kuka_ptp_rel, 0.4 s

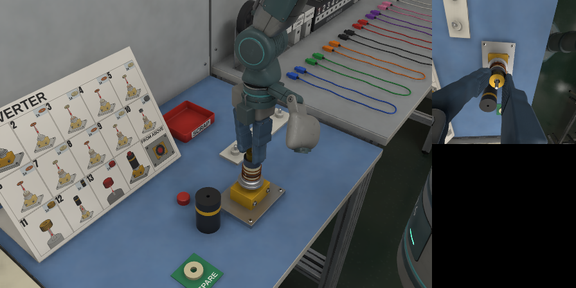R joints 8 40 117 5 25 -70, 488 -52 145, -5 4 -100, -85 53 7, 26. Torso joints 337. Base. Camera 334 632 748, 26 -73 -64, -94 -34 1

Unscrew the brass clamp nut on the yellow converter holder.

PTP_REL {A1 -0.47, A2 -0.03, A3 0.02, A4 -7.74, A5 -0.13, A6 -43.17}
GRIP(15.8)
